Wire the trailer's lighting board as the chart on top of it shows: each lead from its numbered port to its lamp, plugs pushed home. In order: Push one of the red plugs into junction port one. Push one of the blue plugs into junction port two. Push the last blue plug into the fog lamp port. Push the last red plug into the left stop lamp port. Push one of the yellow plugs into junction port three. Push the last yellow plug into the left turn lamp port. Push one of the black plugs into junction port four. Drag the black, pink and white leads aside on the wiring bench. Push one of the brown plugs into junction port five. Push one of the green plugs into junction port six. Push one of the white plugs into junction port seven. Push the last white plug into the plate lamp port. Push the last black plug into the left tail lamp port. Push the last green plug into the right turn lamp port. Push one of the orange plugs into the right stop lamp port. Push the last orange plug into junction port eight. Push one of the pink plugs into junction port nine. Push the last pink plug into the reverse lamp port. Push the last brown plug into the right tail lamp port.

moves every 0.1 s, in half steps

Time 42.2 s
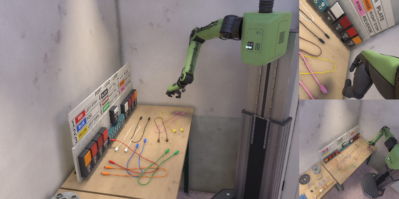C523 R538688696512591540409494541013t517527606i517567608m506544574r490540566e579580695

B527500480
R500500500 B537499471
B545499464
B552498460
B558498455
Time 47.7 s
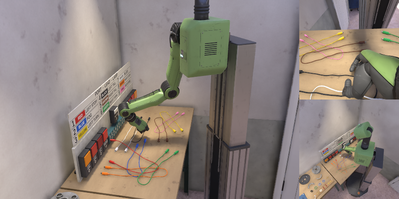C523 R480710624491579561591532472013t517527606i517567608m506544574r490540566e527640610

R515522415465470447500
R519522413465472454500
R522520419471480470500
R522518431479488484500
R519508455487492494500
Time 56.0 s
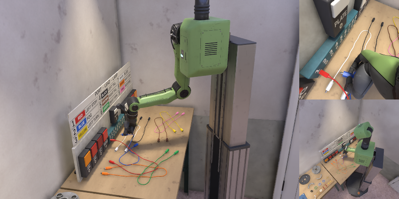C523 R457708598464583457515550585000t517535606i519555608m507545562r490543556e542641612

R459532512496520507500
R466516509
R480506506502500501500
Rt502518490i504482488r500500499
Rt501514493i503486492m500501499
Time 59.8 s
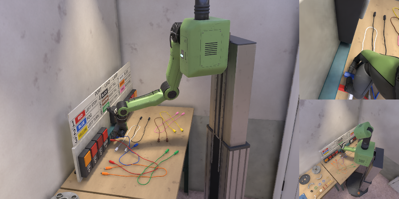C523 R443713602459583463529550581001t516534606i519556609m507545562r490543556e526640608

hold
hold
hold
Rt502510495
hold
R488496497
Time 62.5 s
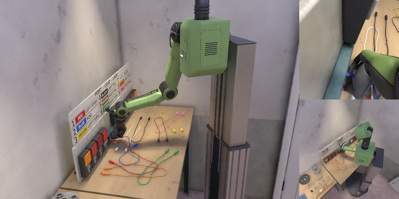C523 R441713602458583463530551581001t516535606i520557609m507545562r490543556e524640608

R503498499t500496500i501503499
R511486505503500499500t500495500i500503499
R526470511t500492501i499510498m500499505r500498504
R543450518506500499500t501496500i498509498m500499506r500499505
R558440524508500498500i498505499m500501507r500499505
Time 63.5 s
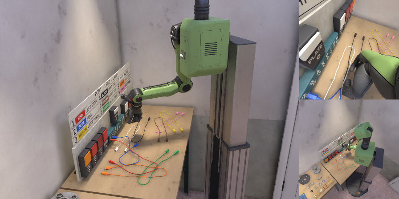C523 R469696619466591477529534589013t517527606i518567608m507544574r490541566e549635627

R588502567518490486500
R584504565517490485500
R579504562515490483500
R566504553513492487500
R550502541509494489500
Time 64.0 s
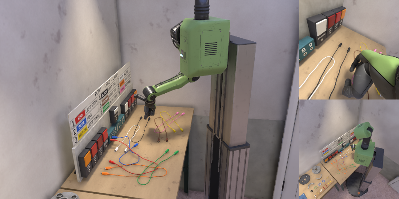C523 R492697636480597488524517596012t517528606i518567608m507543574r490540566e562625641

R527502521507496493500
R508500505
hold
R500500500500500500500
hold
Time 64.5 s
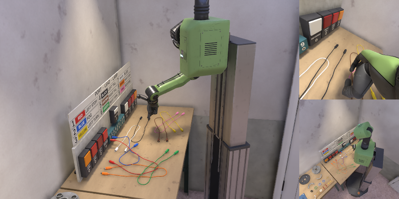C523 R496698639484598490523513597012t517528606i518567608m507543574r490540566e563623643

R500500500 B500500501
B499500505
B496500513
B493500523
B491500532
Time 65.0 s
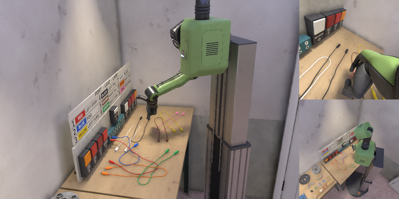C523 R494698637484598490519513597012t517528606i518567608m507543574r490540566e562623643

B488500541
R498500499 B486499549
B484499557
B482499562
B480499567
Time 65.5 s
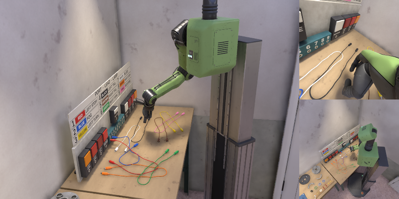C523 R487698623486598487500513599012t517528606i518567608m507543574r490540566e553623643

B479499572
R501498498 B478498577
B477498580
B476498581
B476498581
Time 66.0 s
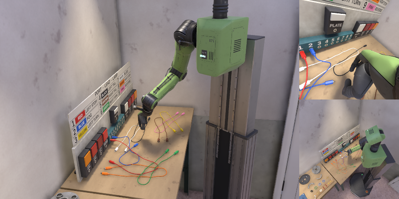C523 R483698601491598483472513595012t517528606i518567608m507543574r490540566e540623638

B476498581
B477498578
B478498575
B479498571
B480498566
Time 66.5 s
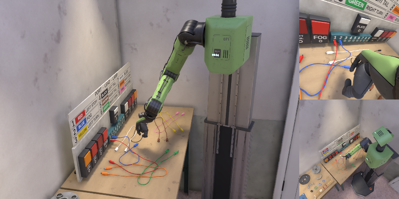C523 R485698578496598481445513582012t517528606i518567608m507543574r490540566e528623630

B482499560
B484499553
B486499546
R500502500 B489499539
B492499530
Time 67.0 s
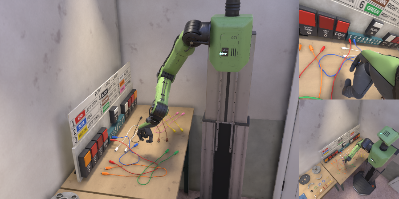C523 R490698564500598481430513570012t517528606i518567608m507543574r490540566e522623624

R500500500 B494499521
B496499512
R501500503
hold
hold
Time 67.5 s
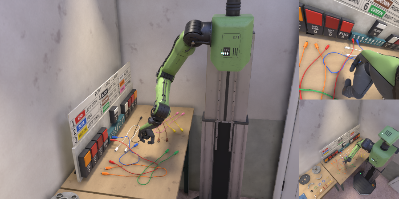C523 R492698561500598481427513567012t517528606i518567608m507543574r490540566e521623623

hold
R494504525506498501500 B500500500
R487506551512496503500
R478510573517492503500
R474512587519492503500
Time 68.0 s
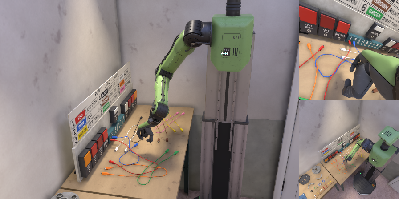C523 R489699571499599489425507565012t517527606i518567608m507543574r490540566e519619627

R472514593521492504500
R471516595522492502500
R470522592521494501500
R470528585519496500500
R475540562514498497500
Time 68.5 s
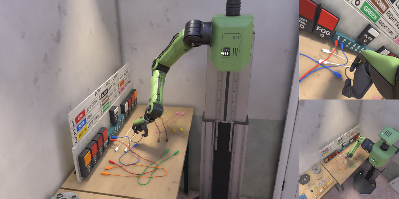C523 R481705597499600508421494561012t517527606i518567608m507543574r490540566e515611633

R480546535509500496500
R488542511505502496500
R494530499502502497500
R498516496
hold
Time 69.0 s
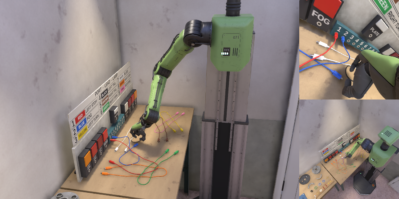C523 R478715602502599512421494561012t517527606i518567608m507543574r490540566e518616629

hold
hold
hold
hold
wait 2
R494504494
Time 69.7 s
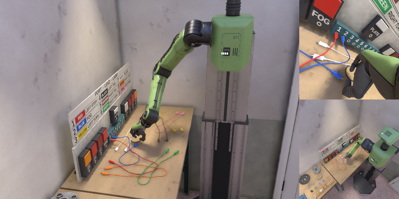C523 R478715602502599512421494561012t517527606i518567608m507543574r490540566e518616629

R489508488
R486512482498500499500
R485516479
R487520483
R490524489499502497500
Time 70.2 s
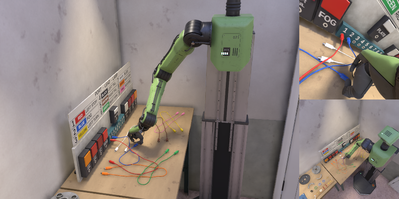C523 R474719597503599512421495561012t517527606i518567608m507543574r490540566e518620624

R494524494502502497500
R499520497502502497500
R500514500501504498500
R500510500
R500504500501500498500
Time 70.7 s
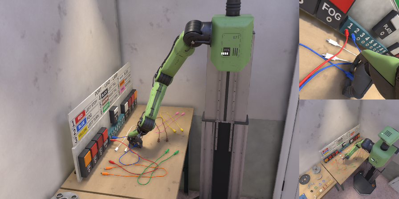C523 R474724597506599513423496563012t517527606i518567608m507543574r490540566e519624619

hold
R500500500
hold
Rt500504500i500496500
R500500500500502500500t500505500i500495500
R500502500
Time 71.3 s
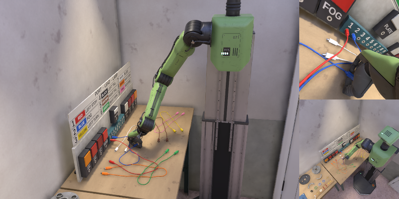C523 R474724597506599513423496563007t517531606i518563608m507543574r490540566e519624619

Ri500495500
Ri500495500
Rt500501500
Rt500502500i500500501
Rt500501499i500498499
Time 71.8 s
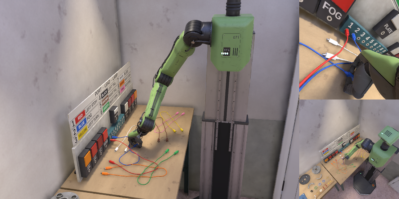C523 R474724597506599513423496563003t517533606i518559608m507543574r490540566e519625618

Rt501504498i501496498m500500497r500500498
R500496500500498500500t501506497i501493497r500500497
R500488500499498502500m500500497
R502478501498496503500t500507497i501493497m500500497r500500497
R502472501495494504500i501493497m500500497r500500497
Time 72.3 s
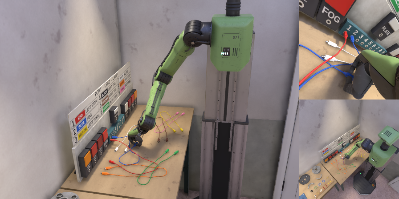C523 R474721597504599512421496562001t518534606i518557607m507544570r490540562e519623621

R500468500495494504500m500500497
R500466500497494505500t501504498i501495498m500500497r500500497
R500472500497496505500t500502499i500497498m500500497
R500478500496498502500m500500497r500501498
R503488499m500501498
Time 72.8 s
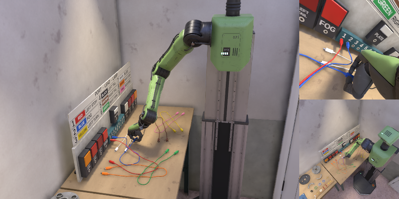C523 R473713597500600508419495559001t518534606i518557607m507544565r490541558e516616627

R502496501500500500500i501497499r500502499
hold
hold
hold
R495476482502500504500t500503499i500496498m500500501r500500501
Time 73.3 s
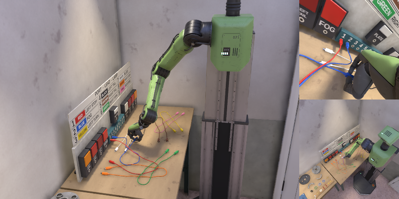C523 R473713597500600509419494559002t518534606i519557608m507545564r490542557e516616628

R489452465504502509500t501507497i501493496
R484432450503504514500t501509496i502490495m499500500r499500500
R482422439502508515500t501512494i502489493m500500499r500501499
R482422427498514518500t501510495i502490494m500500498r500501498
R484430419493520519500t501513493i502488492
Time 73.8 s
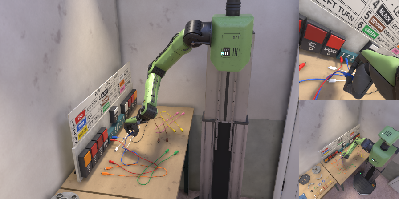C523 R468693580486599510426483565001t518534606i519557608m507545564r490543557e509614623

R488442414488524516500t501515492i503486491
R491454416484526514500t501517490i502484489
R496466427484526511500t502515491i503486490
R498476442487522506500t501511494i502489493m500501499r500500499
R499488468493512503500t501513493i502488492
